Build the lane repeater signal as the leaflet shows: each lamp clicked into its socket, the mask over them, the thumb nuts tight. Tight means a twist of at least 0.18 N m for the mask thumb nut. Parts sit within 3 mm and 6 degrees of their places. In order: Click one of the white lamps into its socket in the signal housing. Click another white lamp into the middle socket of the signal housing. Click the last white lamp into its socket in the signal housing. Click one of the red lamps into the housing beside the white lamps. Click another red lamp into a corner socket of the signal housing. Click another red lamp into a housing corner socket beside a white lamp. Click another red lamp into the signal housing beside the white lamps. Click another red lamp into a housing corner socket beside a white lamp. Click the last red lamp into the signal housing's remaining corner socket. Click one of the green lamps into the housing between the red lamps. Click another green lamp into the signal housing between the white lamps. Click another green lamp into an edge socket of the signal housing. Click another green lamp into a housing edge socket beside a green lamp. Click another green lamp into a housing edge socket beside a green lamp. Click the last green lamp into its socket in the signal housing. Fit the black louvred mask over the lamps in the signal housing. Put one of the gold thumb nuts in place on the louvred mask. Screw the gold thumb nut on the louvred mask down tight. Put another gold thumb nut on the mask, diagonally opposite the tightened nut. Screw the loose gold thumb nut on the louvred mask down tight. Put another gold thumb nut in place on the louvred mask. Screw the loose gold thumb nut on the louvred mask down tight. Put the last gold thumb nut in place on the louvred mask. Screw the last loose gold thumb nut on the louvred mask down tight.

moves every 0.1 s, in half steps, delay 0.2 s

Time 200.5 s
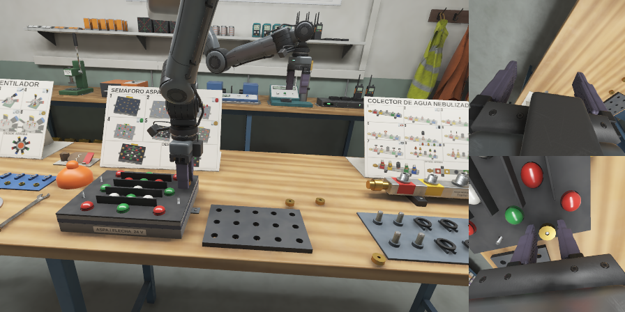C522 R469584405500600500490500600034e493457356 L563533515500600500530500405094e484508545

R500500500500396500500
R500500500500396500500
R500500500500394500500
R500500500500394500500e510502503
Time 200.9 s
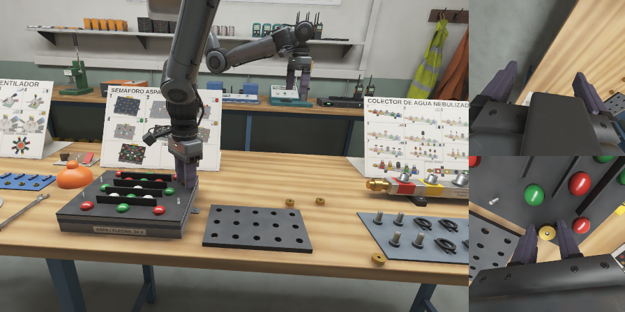C522 R469584405500600500422500562034e494457356 L563533515500600500530500405094e484508545

R500500500500394500500
R502500501500396500500
R500500500500396500500
R500498500500396500500
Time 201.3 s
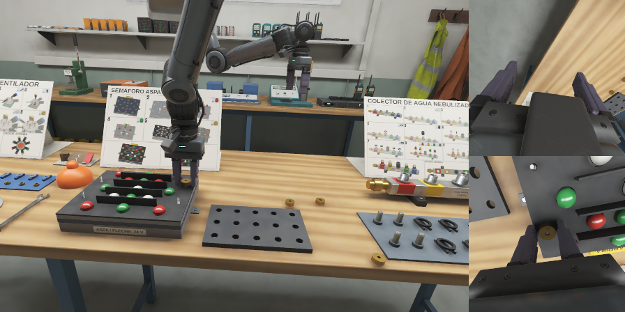C522 R469584405500600500401500486034e495458356 L563533515500600500530500405094e484508545

R500498500500396500500
R500500500500394500500
R500500500500394500500
R500500500501396498500
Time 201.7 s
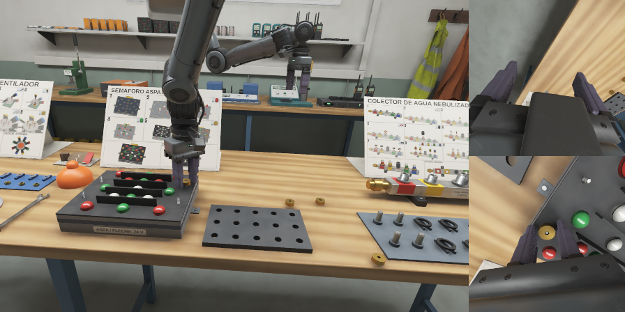C522 R469583405500600500441500419034e496458356 L563533515500600500530500405094e484508545

R500500500501396498500
R498500499500394500500
R500500500500394500500
R500500500500396500500
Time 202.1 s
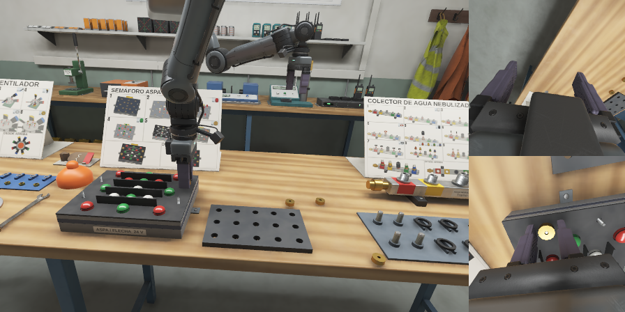C522 R469583405500600500518500402034e496458357 L563533515500600500530500405094e484508545

R500500500500396500500
R500500500500402500500
R500500500500440500500
R500500500500478500500
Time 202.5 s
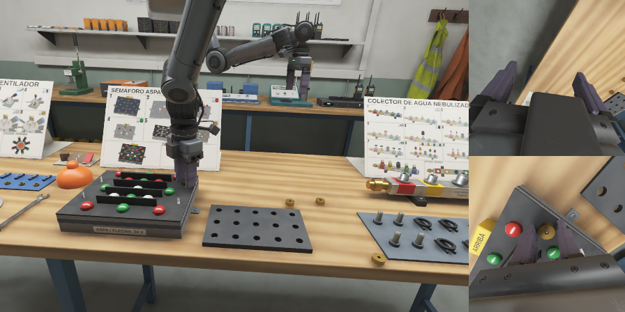C522 R469583405500600500582500443034e497458357 L563533515500600500530500405094e484508545

hold
R500500500500500500466
hold
hold
hold
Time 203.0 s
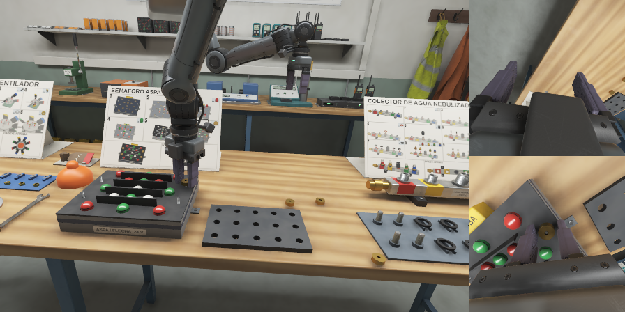C522 R469583405500600500587500451034e497458357 L563533515500600500530500405094e484508545

hold
hold
R500500500500508500500
R500500500500546500500
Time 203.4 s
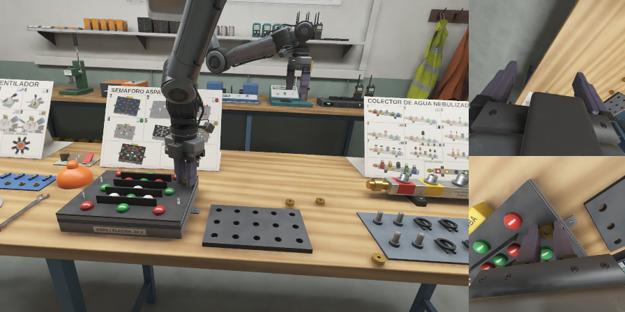C522 R469583405500600500587500451024e497458357 L563533515500600500530500405094e484508545

R500500500500586500500
R500500500500602500500
R500500500500604500500
R500500500500604500500
